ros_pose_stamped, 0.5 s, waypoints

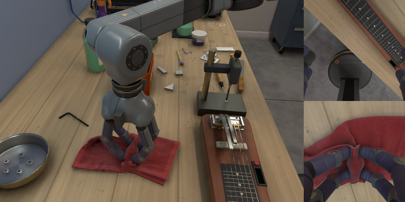R 660 -479 32, 0 0 -100, -54 84 0, 12, tips 22 -15 176, 22 16 176, -22 19 177, -22 -16 177. L 615 -44 275, 0 0 -100, 0 -100 0, 151, tips 22 88 176, 22 -88 176, -22 -88 176, -22 88 176. Camera 885 -134 504, -50 -60 -62, -77 64 1
right_pose: {position: {x: 0.6599, y: -0.4790, z: 0.0316}, orientation: {x: -0.280, y: 0.960, z: 0.001, w: 0.001}}
right_gripper: {position: 0.0118}
right_thumb: {thumb_x: 0.0220, thumb_y: -0.0145, thumb_z: 0.1759}
right_index: {index_x: 0.0221, index_y: 0.0165, index_z: 0.1761}
right_middle: {middle_x: -0.0221, middle_y: 0.0192, middle_z: 0.1768}
right_ring: {ring_x: -0.0221, ring_y: -0.0162, ring_z: 0.1767}
left_pose: {position: {x: 0.6153, y: -0.0440, z: 0.2749}, orientation: {x: -1.000, y: 0.000, z: 0.000, w: 0.000}}
left_gripper: {position: 0.1513}
left_thumb: {thumb_x: 0.0221, thumb_y: 0.0876, thumb_z: 0.1759}
left_index: {index_x: 0.0221, index_y: -0.0876, index_z: 0.1759}
left_middle: {middle_x: -0.0221, middle_y: -0.0876, middle_z: 0.1759}
left_ring: {ring_x: -0.0221, ring_y: 0.0877, ring_z: 0.1759}

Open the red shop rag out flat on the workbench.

right_pose: {position: {x: 0.6623, y: -0.4827, z: 0.0321}, orientation: {x: -0.280, y: 0.960, z: 0.000, w: 0.001}}
right_gripper: {position: 0.0000}
right_thumb: {thumb_x: 0.0220, thumb_y: -0.0038, thumb_z: 0.1735}
right_index: {index_x: 0.0221, index_y: 0.0027, index_z: 0.1725}
right_middle: {middle_x: -0.0221, middle_y: 0.0055, middle_z: 0.1728}
right_ring: {ring_x: -0.0221, ring_y: -0.0024, ring_z: 0.1724}
left_pose: {position: {x: 0.6154, y: -0.0442, z: 0.2749}, orientation: {x: -1.000, y: 0.000, z: 0.000, w: 0.000}}
